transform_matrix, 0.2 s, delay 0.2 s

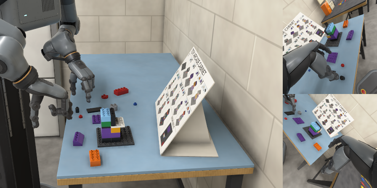R 418 -328 193, 0 0 -100, 64 76 0, 52, tips 17 0 124, 28 93 125, 6 44 75, -13 40 67. L 261 46 93, 0 0 -100, -97 23 0, 52, tips 17 1 123, 28 -93 125, 6 -44 75, -13 -40 67. Base. Camera 954 -977 617, -36 85 -39, 92 40 2
right matrix: -0.765 0.644 0.003 0.418 0.644 0.765 0.001 -0.328 -0.002 0.003 -1.000 0.193; gripper: 0.052; thumb: 0.017 0.000 0.124; index: 0.028 0.093 0.125; middle: 0.006 0.044 0.075; ring: -0.013 0.040 0.067
left matrix: -0.226 -0.974 0.002 0.261 -0.974 0.226 -0.003 0.046 0.003 -0.003 -1.000 0.093; gripper: 0.052; thumb: 0.017 0.001 0.123; index: 0.028 -0.093 0.125; middle: 0.006 -0.044 0.075; ring: -0.013 -0.040 0.067
base: 0.000 0.000 0.000

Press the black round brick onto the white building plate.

right matrix: -0.765 0.644 0.003 0.418 0.644 0.765 0.001 -0.328 -0.002 0.002 -1.000 0.193; gripper: 0.053; thumb: 0.017 -0.001 0.124; middle: 0.006 0.044 0.074
left matrix: -0.121 -0.993 0.001 0.228 -0.993 0.121 0.004 0.064 -0.004 0.000 -1.000 0.067; thumb: 0.016 0.000 0.124; middle: 0.006 -0.044 0.074
